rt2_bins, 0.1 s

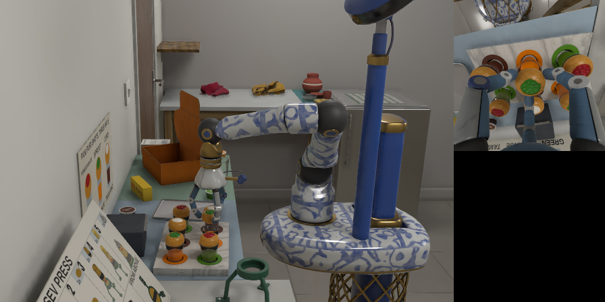R 396 174 115, 0 1 -100, 65 76 0, 48, tips 0 -30 147, 28 17 146, -28 16 146. Base. Camera 418 1578 747, -5 -95 -30, -100 4 1

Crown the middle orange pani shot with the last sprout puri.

0 128 128 124 128 128 128 196 128 128 128 128 128 128 128 128 128 128 128 128
